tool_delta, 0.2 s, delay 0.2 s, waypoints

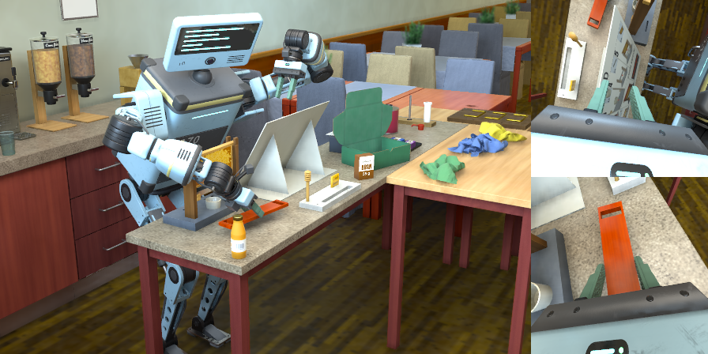R -50 746 1976, 47 71 52, 74 0 -67, 51. L 59 452 2360, -24 91 -34, -83 -1 56, 38. Base. Camera 791, 0 31 95, 100 1 0

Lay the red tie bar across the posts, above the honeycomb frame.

R539499456500500500491 L500500500499501500500 B499500500
